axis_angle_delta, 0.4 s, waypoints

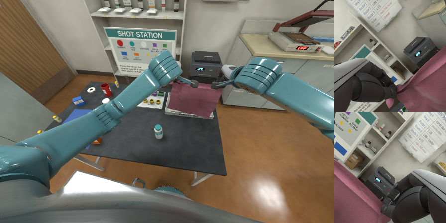R 564 -119 295, 31 2 -95, 95 6 31, 0, tips 18 44 122, 21 56 123, 4 45 124. L 550 78 295, 31 3 -95, -95 -7 -31, 0, tips 15 -54 122, 21 -63 125, 4 -60 123. Base. Camera 126 17 608, 61 14 -78, 22 -98 0

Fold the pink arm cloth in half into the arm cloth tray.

right position: 4.5 0.1 0.1; rotation: 0.11 -0.39 0.91 0.8; thumb: 0.2 2.6 -1.4; index: -0.1 -1.5 -0.7; middle: 0.0 -0.9 -0.6
left position: 4.3 0.1 0.1; rotation: -0.23 -0.08 0.97 0.7; thumb: 0.5 -2.8 -1.6; index: -0.2 2.2 -0.9; middle: 0.1 0.5 -0.2
base: 0.0 0.0 0.0
